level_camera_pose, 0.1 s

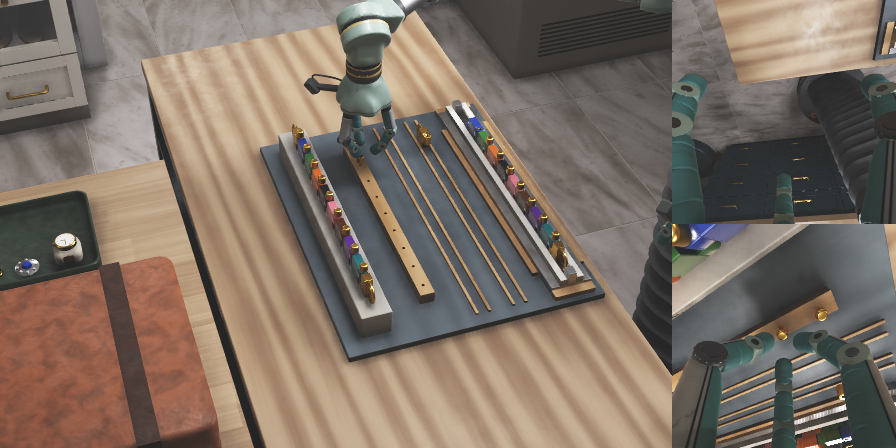R 28 1179 1495, 0 100 0, 68 0 74, 22, tips 0 -19 146, 16 9 146, -17 9 147. L 462 961 956, 0 100 0, -64 0 77, 142, tips 0 82 147, 71 -41 147, -71 -41 147. Base. Camera 2136, -1 67 74, 100 2 0
R507795624500600500568500574022t500500500i500500500m500500500 L616740489500600500436500577142t500500500i500500500m500500500 B500500500

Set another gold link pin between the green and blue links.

R506799624500600500568500574021
